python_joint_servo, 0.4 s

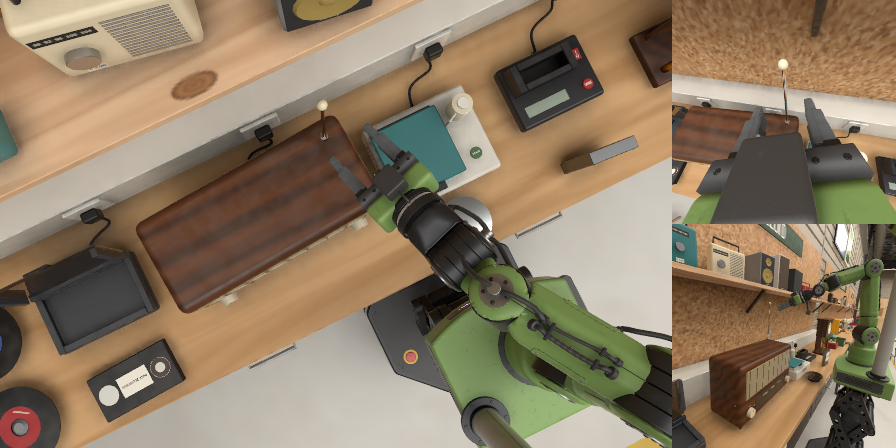R joints -33 2 -2 121 15 -4 2, 461 176 480, 85 21 -47, 29 -95 11, 56. Torso joints 351. Camera 349 268 1289, 4 -3 -100, -44 -90 1
arm.servo_j([-0.579, 0.041, -0.042, 2.110, 0.258, -0.066, 0.042])
arm.gripper.move(0.056)
torso.move(0.351)

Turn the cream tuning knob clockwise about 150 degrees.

arm.servo_j([-0.836, 0.095, 0.186, 2.315, 0.809, 0.060, 0.313])
